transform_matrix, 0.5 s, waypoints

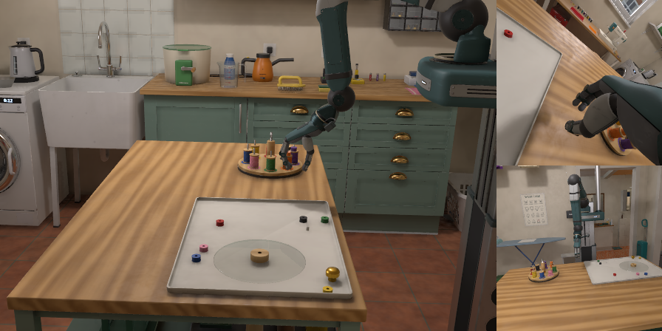R 456 -81 962, 0 -1 -100, 97 -22 0, 31, tips 15 24 124, 24 70 125, 6 70 125. Base. Camera 399 1516 1469, 12 -94 -31, -99 -13 2
matrix: 0.225 0.974 0.000 0.456 0.974 -0.225 -0.008 -0.081 -0.008 0.002 -1.000 0.962; gripper: 0.031; thumb: 0.015 0.024 0.124; index: 0.024 0.070 0.125; middle: 0.006 0.070 0.125
base: 0.000 0.000 0.000

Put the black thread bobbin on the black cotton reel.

matrix: -0.210 0.978 -0.001 0.425 0.978 0.210 -0.006 0.094 -0.005 -0.002 -1.000 0.911; gripper: 0.032
